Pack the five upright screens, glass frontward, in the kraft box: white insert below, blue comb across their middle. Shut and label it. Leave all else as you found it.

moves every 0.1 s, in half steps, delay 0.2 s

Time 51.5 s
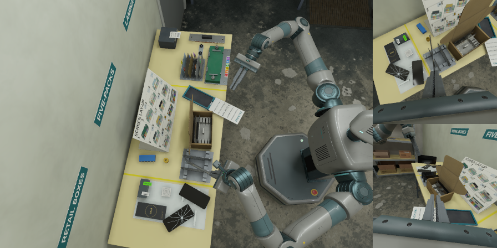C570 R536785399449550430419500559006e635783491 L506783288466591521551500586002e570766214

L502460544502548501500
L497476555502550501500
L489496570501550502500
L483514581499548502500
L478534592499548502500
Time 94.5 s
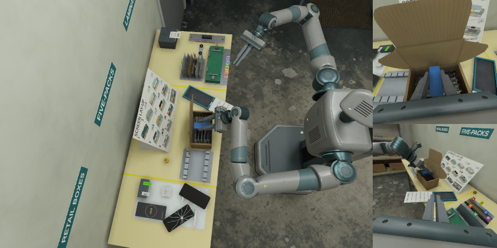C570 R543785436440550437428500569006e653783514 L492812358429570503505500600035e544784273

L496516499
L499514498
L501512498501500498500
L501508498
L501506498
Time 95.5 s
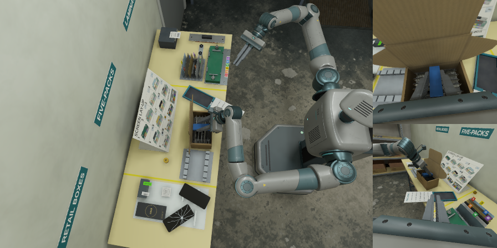C570 R543785436440550437428500569006e653783514 L490817358437577503505500600035e544786275

L503502497
L503502497
L505502497499500502500
L504500499501500511500
L504498499501500519500
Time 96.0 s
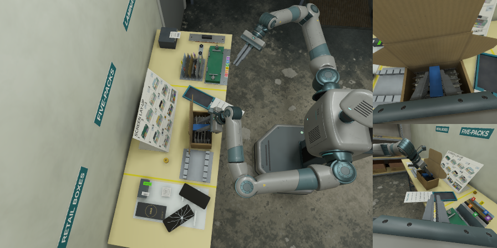C570 R543785436440550437428500569006e653783514 L490818358437577503505500600035e544786275

L505498497502500523500
L505500497502500523500
L505502497
L502506499502500509500
L502506499
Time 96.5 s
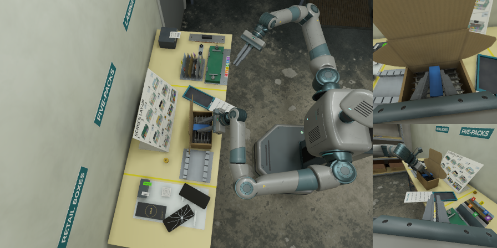C570 R543785436440550437428500569006e653783514 L491818358427569503505500600035e544788273

hold
hold
hold
L502498499500500500510
hold
hold
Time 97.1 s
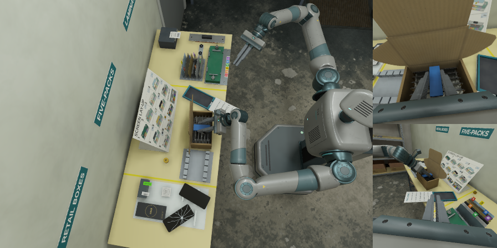C570 R543785436440550437428500569006e653783514 L491819358426567504505500600035e545790272

hold
R501496496 L502496499
R493494488 L502488499
R482488476 L505480497
R466482459502498499500 L507466491500504500500
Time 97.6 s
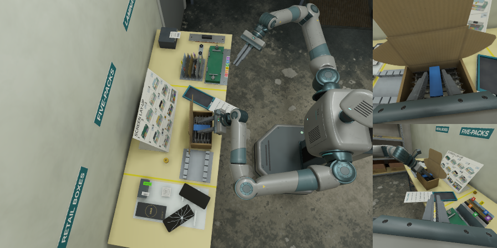C570 R543785436440550437428500569006e653783514 L491819358426567503505500600045e545790272

R452476443503498497500 L507454481498506499500
R436470426505496497500 L506444464498514499500
R425466412505496497500 L505438447497520497500
R417462404505496497500 L500438425495530496500
R414462401505498495500 L499438410493538494500
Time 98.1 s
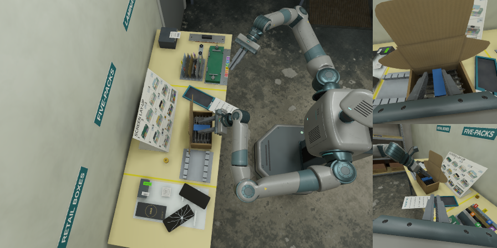C570 R534781426442552437426500568006e638785512 L492812355426567506509501600045e545786269

R414460401505498497500 L496442397493542494500e547472364
R414460401e366468429 L496444391493546494500
R414460401502500499500 L494444388493546494500
R416458401 L493446392493546494500
R414458401 L488452403494546492500
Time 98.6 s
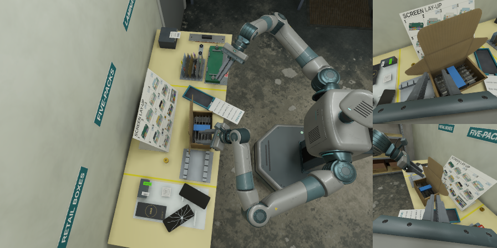C570 R516774406445555437425500566006e606782501 L491800336433571523536505593045e552780245

R414460401499502502500 L482460416493548494500
R413460403 L473470434491548493500
R413460404497502503500 L467480449491548493500
R413462404 L463488469491546493500
R415468405 L462494479493546494500
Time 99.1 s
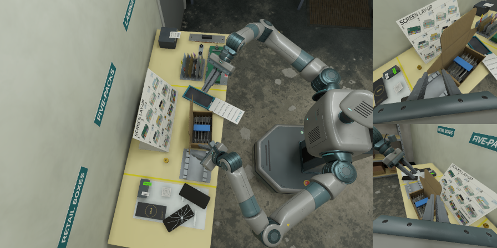C570 R497765386445556438425500566006e584774483 L487792318448576539565506575045e562778227

R417482404501500502500 L469500491493546494500
R421498405504498499494 L476502495493548494477
R425520404505496497500 L485504500491548495500
R433538408505496495500 L491506504491546495500
R443550415508496494500 L495508505491546495500
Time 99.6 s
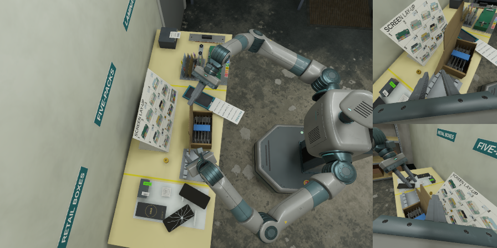C570 R480762366446556438424500566000e568768462 L480792314467580550587505549026e560777231

R456552427507496496500 L496508505491546493500
R470542444505496497500 L499508504491546493500
R484532460 L499506504491546493500
R492518477 L501506504493542496500
R499510489500500500500 L501504502493536496500
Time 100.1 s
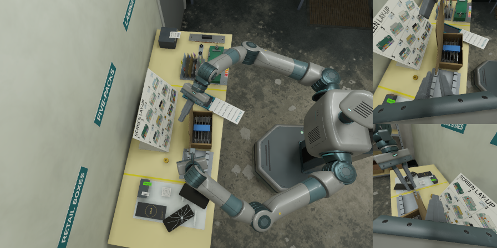C570 R469771350450561439422500563000e559768444 L478794315488584552598503518022e554775242

L502504501495528496500
L502502501497520497500
R502498501 L502500501498512499500
L502498501498506499500
L502498501
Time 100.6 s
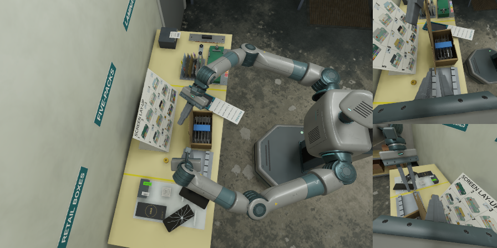C570 R468773348450561439422500563000e558769441 L478795315502586551600500495022e550771253

hold
hold
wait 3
R503498503 L505498504
L505498505
hold
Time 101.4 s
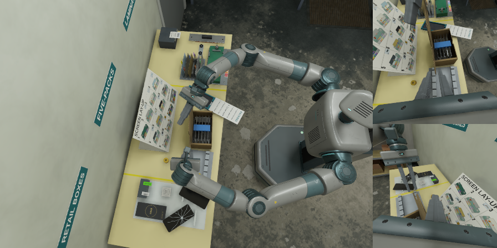C570 R468773348450561439422500563000e558769441 L478795315503587550600500494022e550770255

R503498503
hold
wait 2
L503502503
L505508505
L506516510
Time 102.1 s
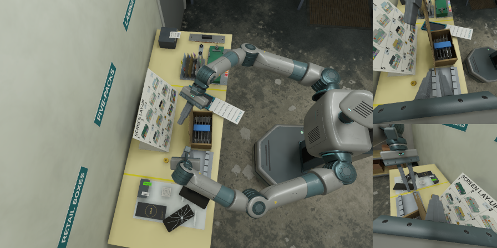C570 R468773348450561439422500563000e558769441 L478795316503587550600500494022e550770255

L505520512
L506524514
L506526516
L504524514
L503518511
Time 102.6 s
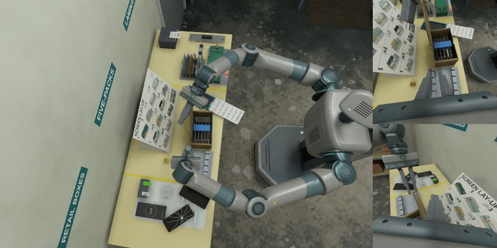C570 R468773348450561439422500563000e558769441 L478798317503587550600500494022e549773255

hold
hold
hold
L504498501500500500478
hold
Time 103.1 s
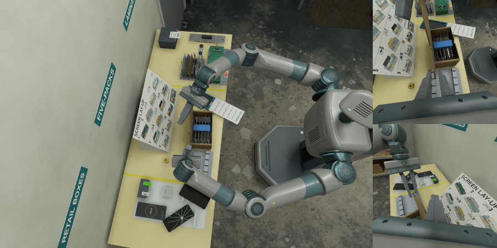C570 R468773348450561439422500563000e558769441 L478802319503587550600500494022e549775254

hold
hold
R506496500
R521496500
R540496499
R565496498
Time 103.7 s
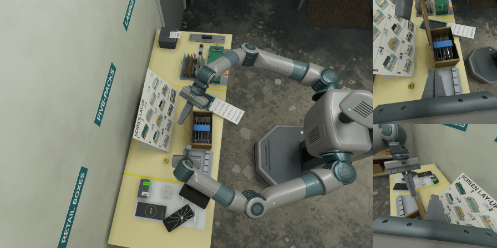C570 R468773348451561439422500563000e558769441 L478802319503587550600500494002e549775254

R585500495501498498500
R593508493501498498500
R591516495
R580530498
R569540499e514520537
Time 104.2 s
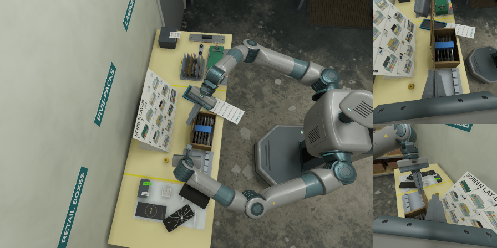C570 R481773347451562439422500563000e561770448 L479802320503586550600501493002e549775254

R556552499
R546560501
R531566501
R520568502
R506570502
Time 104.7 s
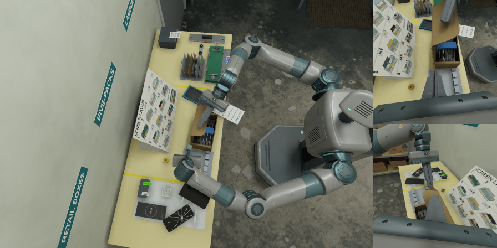C570 R493782346450561439422500563000e564774456 L479802320503586550600501492002e549775254

R494570500
R481566501
R477560500
R475546501
R479534502
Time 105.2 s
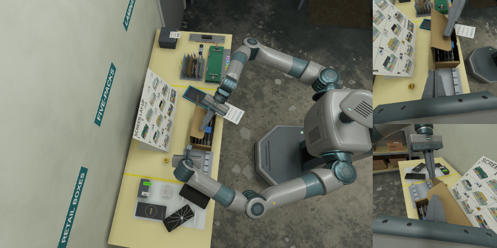C570 R494795347451561438422500562000e565782459 L478802319503586550600501493002e549775254

R491512502
R506490500
R519464499
R525442501
R527424508502498501500
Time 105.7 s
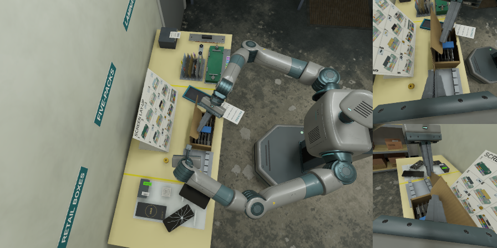C570 R491800347451562438422500562000e564786458 L478802319503587550600500494002e549775254

R522416519502496501500
R511420541505490497500
R501430563509486496500
R490446587512478495500
R483464605516472494500
